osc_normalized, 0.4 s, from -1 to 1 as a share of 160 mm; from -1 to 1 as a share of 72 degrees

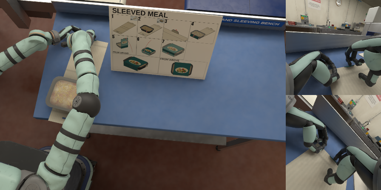R 725 -123 905, -5 0 -100, 100 7 -5, 19, tips 14 18 91, 13 62 92, 5 36 62. L 741 -71 900, 8 -79 -61, -100 -10 0, 0, tips 16 -34 89, 17 -41 91, 5 -38 53. Base. Camera 250 -514 1963, 28 8 -96, 30 -95 1

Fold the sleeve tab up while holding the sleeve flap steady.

[-0.029, -0.003, -0.030, 0.000, 0.000, 0.000, 0.55, 0.000, 0.000, 0.000, 0.001, 0.000, -0.008, 0.000, 0.000, 0.000, 0.000, 0.000, 0.000, 0.000, 0.000, 0.000, 1.00, 0.000, 0.000, 0.000, 0.000, 0.000, 0.000, 0.000, 0.000, 0.000, 0.000, 0.000, 0.000]
